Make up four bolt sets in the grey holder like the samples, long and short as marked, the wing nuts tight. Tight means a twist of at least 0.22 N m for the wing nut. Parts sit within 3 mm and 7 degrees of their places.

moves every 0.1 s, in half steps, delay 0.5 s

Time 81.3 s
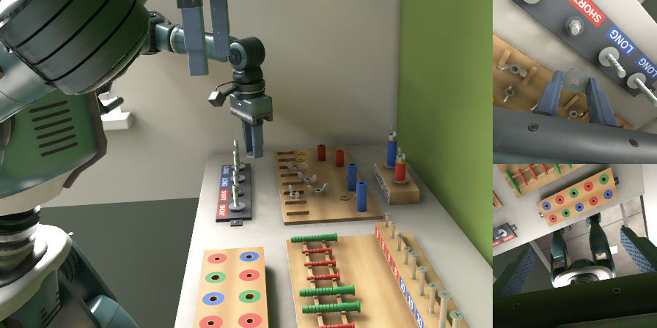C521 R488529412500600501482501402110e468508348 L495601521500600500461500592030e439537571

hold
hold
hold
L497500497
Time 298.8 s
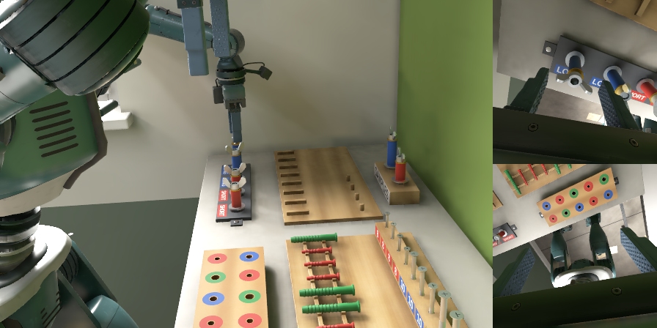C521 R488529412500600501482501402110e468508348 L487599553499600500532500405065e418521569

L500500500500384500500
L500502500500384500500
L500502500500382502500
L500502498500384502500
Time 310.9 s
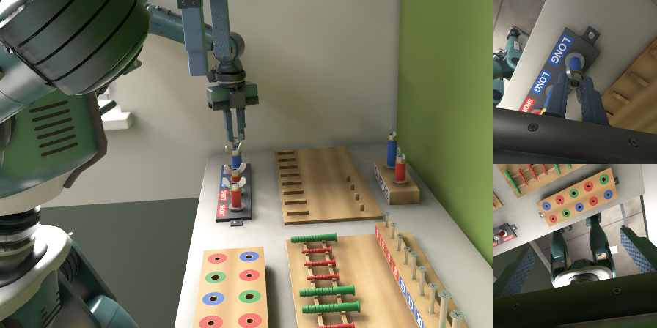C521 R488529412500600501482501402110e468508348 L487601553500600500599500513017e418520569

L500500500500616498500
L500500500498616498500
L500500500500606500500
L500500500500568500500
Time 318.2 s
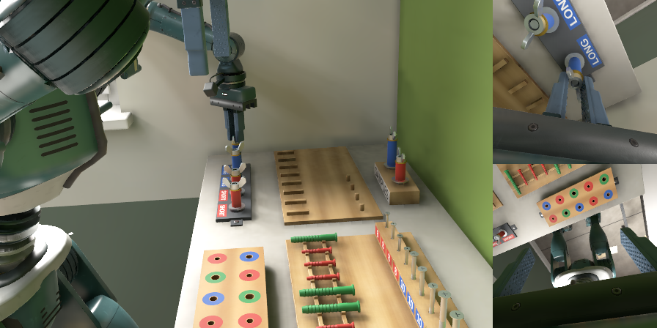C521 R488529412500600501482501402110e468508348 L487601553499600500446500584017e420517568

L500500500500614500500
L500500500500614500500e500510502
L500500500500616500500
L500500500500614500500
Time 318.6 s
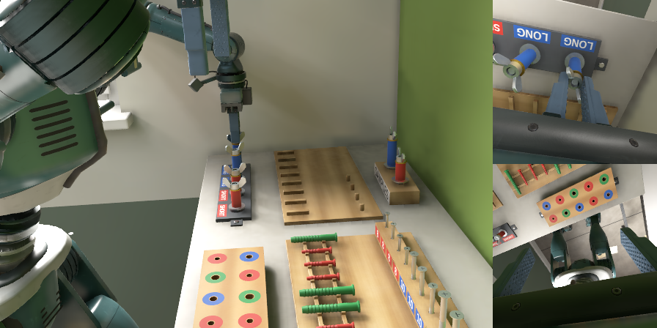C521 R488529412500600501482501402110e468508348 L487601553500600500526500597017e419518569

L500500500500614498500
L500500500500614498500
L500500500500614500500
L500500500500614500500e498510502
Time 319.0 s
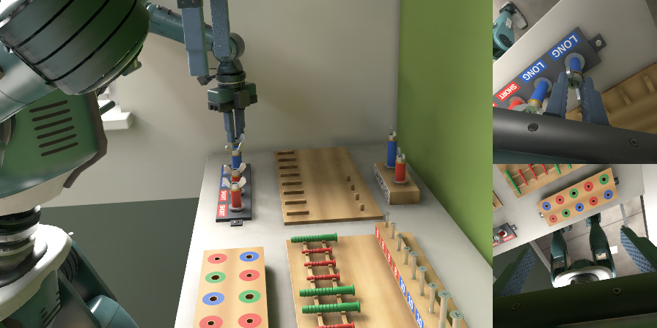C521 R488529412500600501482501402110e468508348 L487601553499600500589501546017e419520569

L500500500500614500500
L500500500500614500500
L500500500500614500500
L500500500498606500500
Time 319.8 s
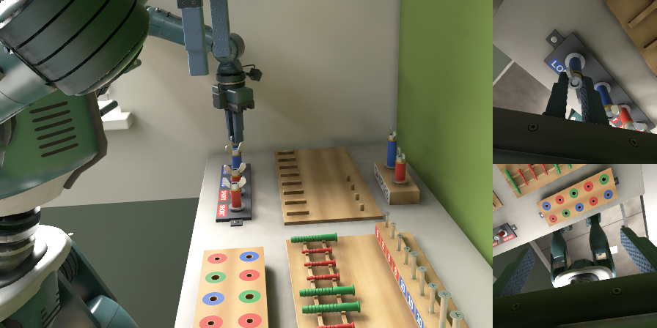C521 R488529412500600501482501402110e468508348 L487601553500600500537500407017e418521569

L500500500500500500540
L500500500500500500540
L500500500500500500540
L500500500500500500537
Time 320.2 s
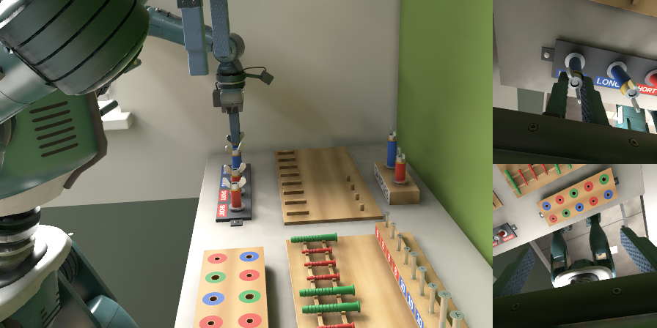C521 R488529412500600501482501402110e468508348 L487601553500600500497500400017e418521569

hold
hold
hold
hold
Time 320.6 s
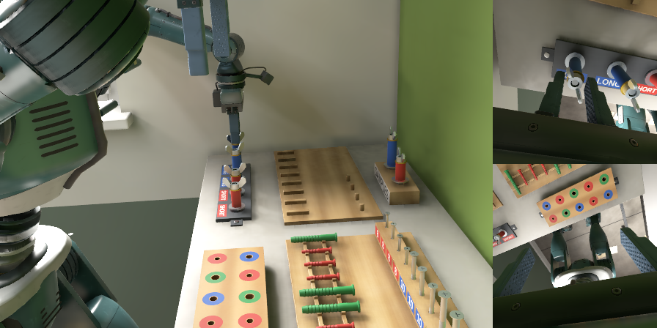C521 R488529412500600501482501402110e468508348 L487601553500600500497500400036e418521569

L500500500500492500500
L500500500500454500500
L500500500500414500500e500500500
L500500500500394500500
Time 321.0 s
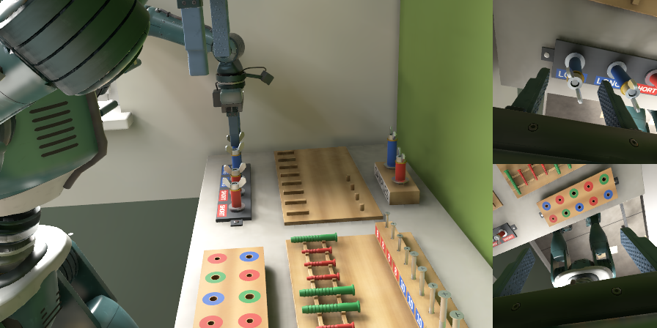C521 R488529412500600501482501402110e468508348 L487601553500600500497500400064e418521569

L500500500500390500500
L500500500500390500500
L500500500500388500500e500502500
L500500500500388502500
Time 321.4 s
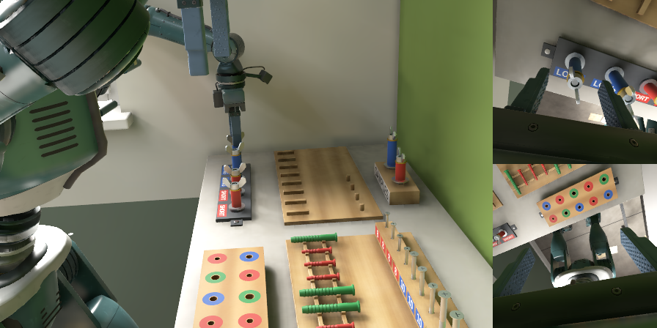C521 R488529412500600501482501402110e468508348 L487601553500600500528500404064e418521569

L500500500500390502500
L500500500500390502500
L500500500500390500500
L500500500502390500500
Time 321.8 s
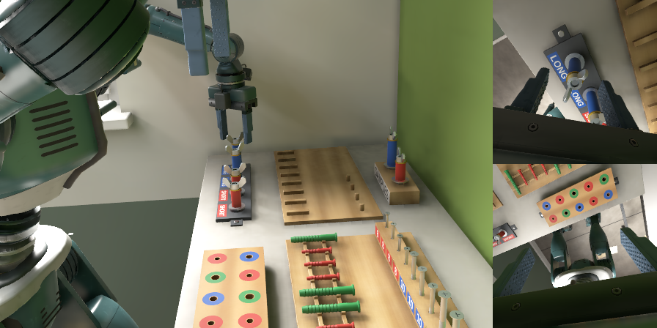C521 R488529412500600501482501402110e468508348 L487601553500600500589500455064e418520569

L500500498500390500500
L500500498500390500500e500502500
L500500500500396500500
L500500500500434500500
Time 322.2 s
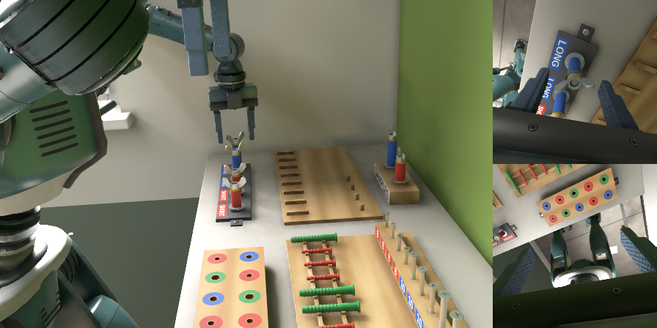C521 R488529412500600501482501402110e468508348 L487601554500600500594500533064e419519569

hold
hold
hold
L500500500500500500460
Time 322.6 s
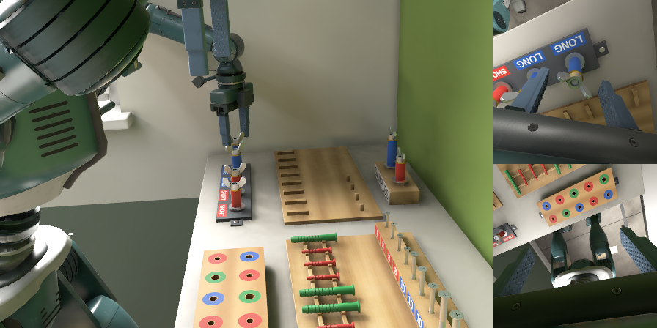C521 R488529412500600501482501402110e468508348 L487601553500600500542500591064e419519569

L500500500500500500460
L500500500500500500460
L500500500500500500460
L500500500500500500460
L500500500500500500466
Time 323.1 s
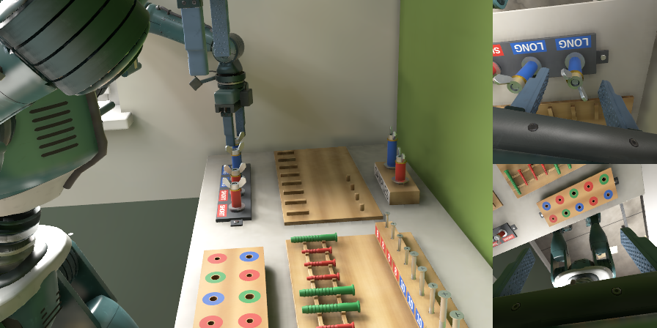C521 R488529412500600501482501402110e468508348 L487601553500600500532500595064e419519569

hold
hold
hold
hold
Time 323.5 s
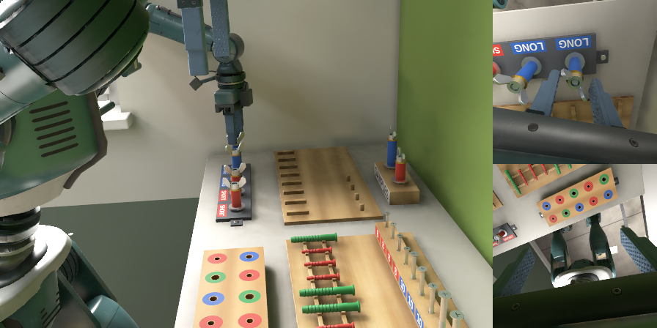C521 R488529412500600501482501402110e468508348 L487601553500600500532500595030e419519569

L500500500500522500500
L500500500500562500500
L500500500500590500500
L500500502500598500500
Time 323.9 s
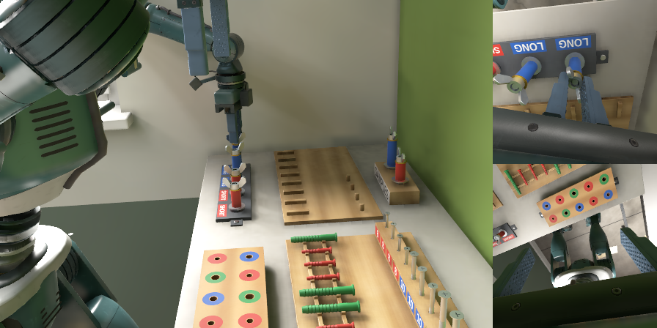C521 R488529412500600501482501402110e468508348 L487601553500600500532500595017e419519569

L500500502500600500500
L500500500500600500500
L500500500500600500500
L500500500500600500500e497510503
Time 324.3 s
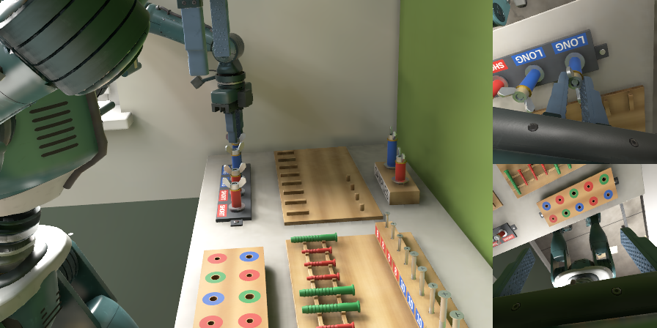C521 R488529412500600501482501402110e468508348 L487601553500600500565500576017e419519569

L500500500500600498500
L500500500500600498500
L500500500500588500500
L502500500500570500500
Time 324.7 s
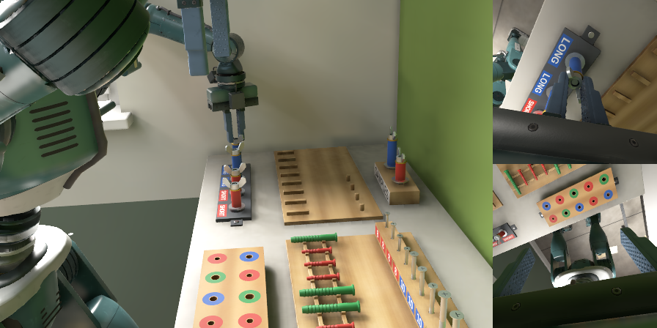C521 R488529412500600501482501402110e468508348 L487601553500600499599500513017e419519569

L500500500500556500500
L500500500500550498500
L500500500500548498500
L502500500500550500500
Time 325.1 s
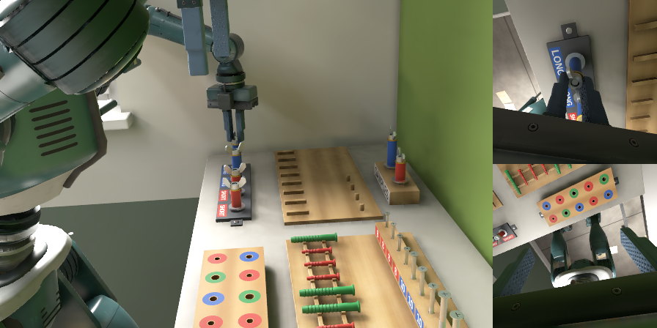C521 R488529412500600501482501402110e468508348 L487601553499600500584500446017e418520569

L502500500500550500500
L500500500500550500500
L500500500500548498500
L500500500500550498500e496508501
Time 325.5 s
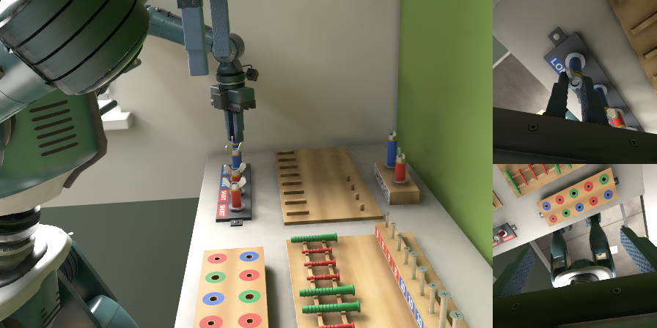C521 R488529412500600501482501402110e468508348 L487601553500600500557500418017e418520569

L500500500500544500500
L500500500500498500500
hold
hold
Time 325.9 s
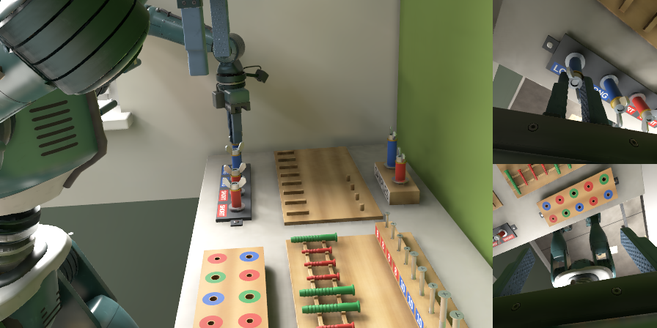C521 R488529412500600501482501402110e468508348 L487601553499600500525500403017e418521569

hold
hold
L500500500500486500500
L500500500500474500500
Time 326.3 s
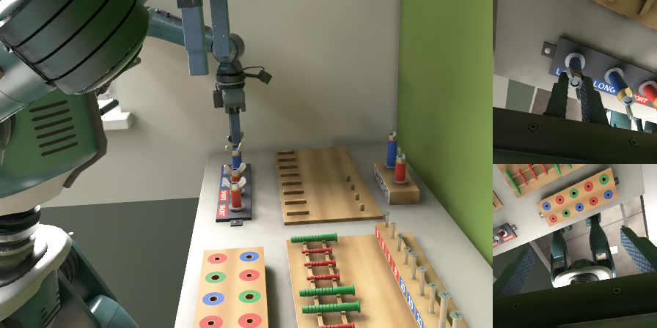C521 R488529412500600501482501402110e468508348 L487601553500600500517500401017e418522570

L500500500500480500500
L500500500500492500500
hold
hold
L500500500500500500540
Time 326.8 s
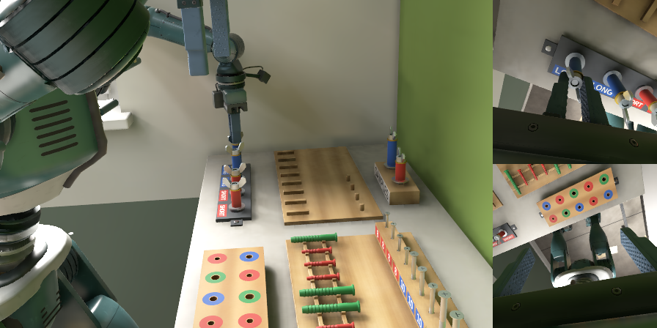C521 R488529412500600501482501402110e468508348 L487601553500600500526500403017e418521569

L500500500500500500540
L500500500500500500540
L500500500500500500540
L500500500500500500540
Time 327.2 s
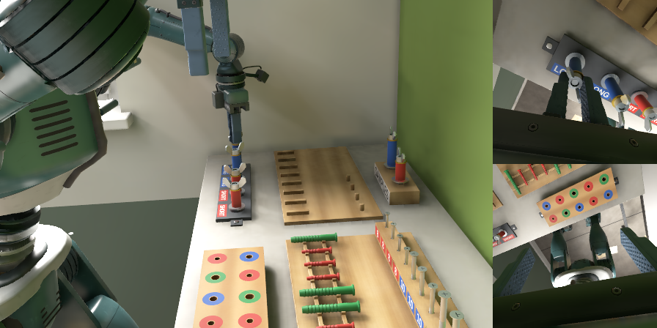C521 R488529412500600501482501402110e468508348 L487601553500600500529500404017e418521569

L500500500500500500534
hold
hold
hold
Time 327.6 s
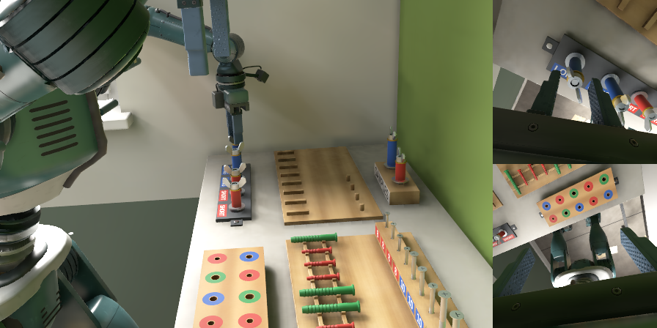C521 R488529412500600501482501402110e468508348 L487601553500600500530500404046e418521569

hold
L500492500
L500476500
L499462496500490500500
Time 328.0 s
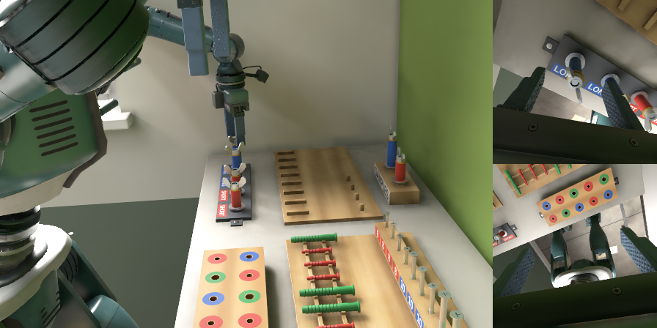C521 R488529412500600501482501402110e468508348 L487601553500600500530500404080e418521569

L500454490500470500500
L499456485500446500500
L500464484500428500500
L498472481500418500500
L499478479500416500500
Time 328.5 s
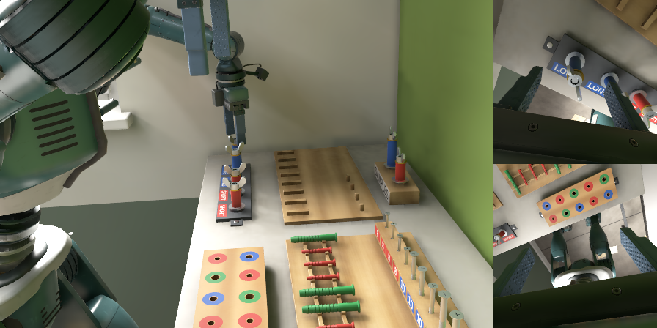C521 R488529412500600501482501402110e468508348 L487598553500600500530500405080e417521569

L501480478500416502500
L501482478500416502500
L501484478500414500500
L499484477500414500500
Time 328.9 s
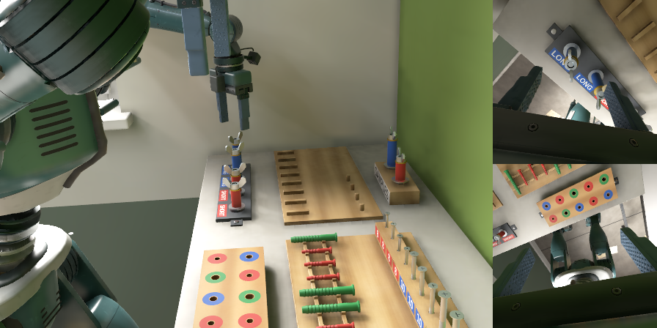C521 R488529412500600501482501402110e468508348 L487589550500600500567500426080e416519568

L499484479500416500500
L501484480500416500500e506500501
L501484478500416500500
L499484477500414500500
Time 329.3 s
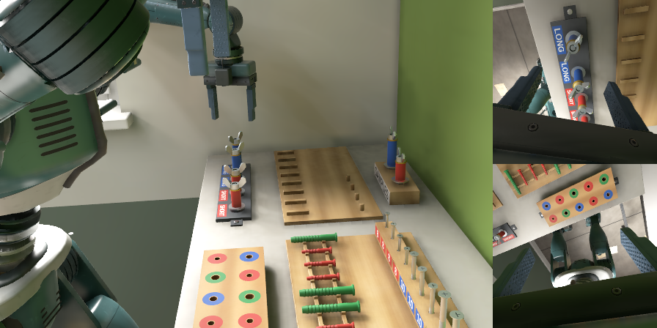C521 R488529412500600501482501402110e468508348 L487585545500600500598501479080e417517568

L499484477500414500500
L499484477500416500500
L500484473500414500500
L500484471500416500500
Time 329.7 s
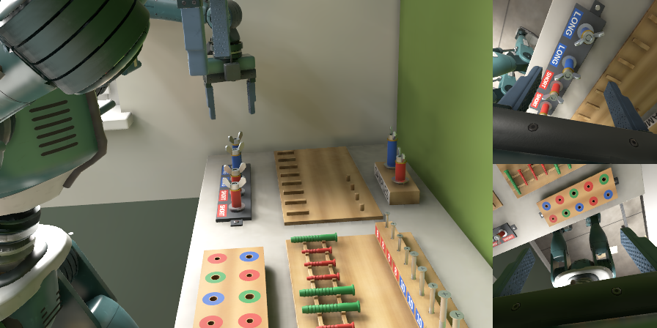C521 R488529412500600501482501402110e468508348 L487582541500600500592500540080e418517568

L500490471500424500500
L499502477500442500500
L499508485500464500500
L501506494498484500500
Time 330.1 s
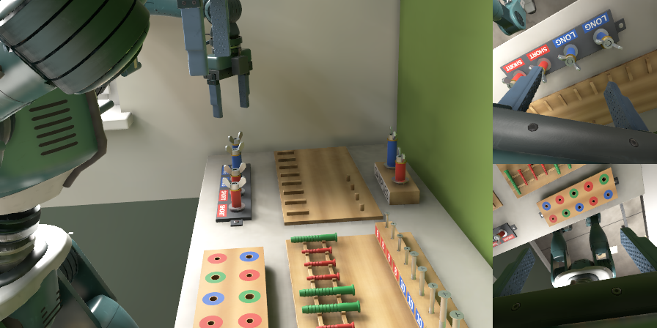C521 R488529412500600501482501402110e468508348 L487578536500600500551500586080e420515568

hold
L500500500500500500500
hold
hold
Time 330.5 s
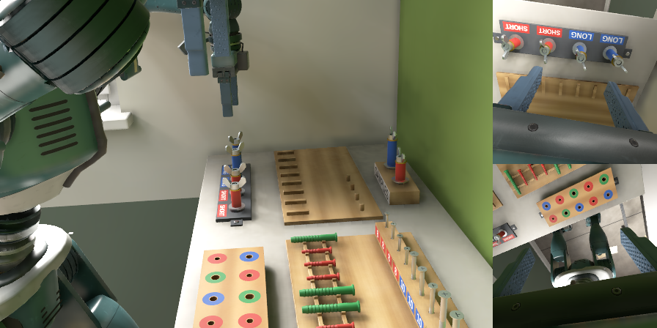C521 R488529412500600501482501402110e468508348 L487577530500600501504499600080e423514568

hold
hold
hold
hold
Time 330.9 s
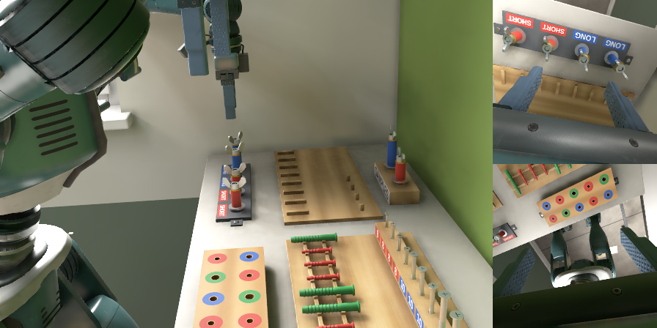C521 R488529412500600501482501402110e468508348 L487577530500600500500500600080e423514568

hold
hold
hold
hold
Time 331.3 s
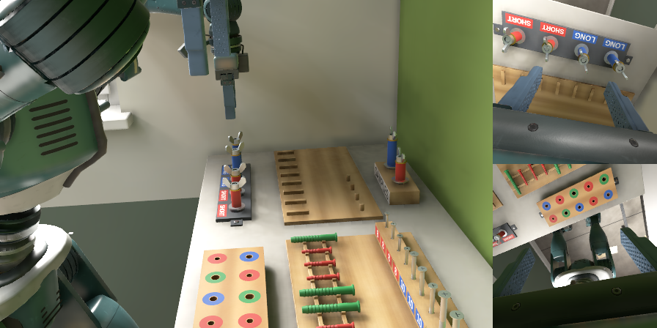C521 R488529412500600501482501402110e468508348 L487577530500600500500500600080e423514568

hold
hold
hold
hold
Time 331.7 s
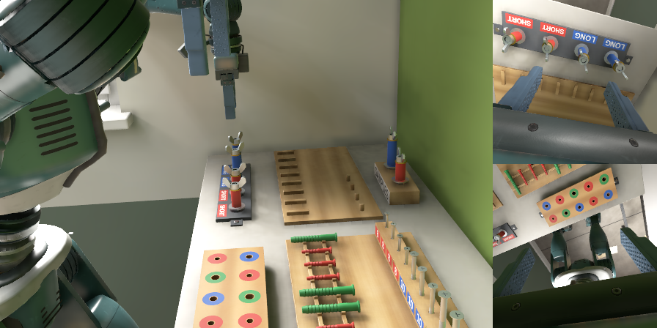C521 R488529412500600501482501402110e468508348 L487577530500600500500500600080e423514568

done
